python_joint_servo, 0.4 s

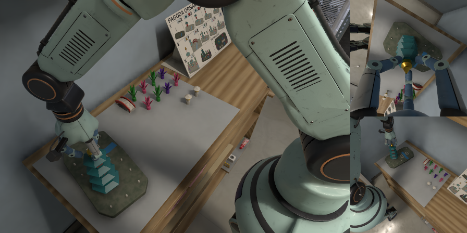R joints -27 33 98 -3 46 34, 465 241 986, 0 0 -100, 100 -9 0, 34, tips 0 -25 147, 22 12 147, -22 13 147. Torso joints 322. Base. Camera 73 374 1516, 40 -52 -75, -79 -61 0
arm.servo_j([-0.478, 0.571, 1.704, -0.044, 0.803, 0.595])
arm.gripper.move(0.034)
arm.move_thumb(0.000, -0.025, 0.147)
arm.move_index(0.022, 0.012, 0.147)
arm.move_middle(-0.022, 0.013, 0.147)
torso.move(0.322)
base.move(0.000, 0.000, 0.000)

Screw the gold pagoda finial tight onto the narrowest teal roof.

arm.servo_j([-0.477, 0.571, 1.704, -0.040, 0.802, -0.331])
arm.move_index(0.022, 0.013, 0.146)
arm.move_middle(-0.021, 0.012, 0.147)
